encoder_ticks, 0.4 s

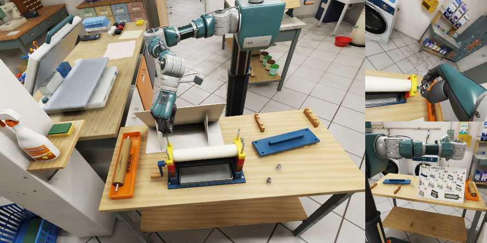R joints 83 71 -79 94 58 -68 51, 601 -414 1121, 4 -2 -100, 91 -40 4, 9, tips 15 36 124, 23 59 125, 5 60 124, -10 43 56, -22 42 51. Torso joints 797. Base. Camera 1078 -307 1630, -70 -8 -71, -2 99 -10
2993,2861,1154,3121,2712,1274,2627,9,15,36,124,23,59,125,5,60,124,-10,43,56,-22,42,51,797,0,0,2048

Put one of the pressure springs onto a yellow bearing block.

2982,2854,1156,3075,2699,1290,2619,0,16,47,121,22,51,122,6,55,123,-10,43,56,-21,41,52,797,0,0,2048
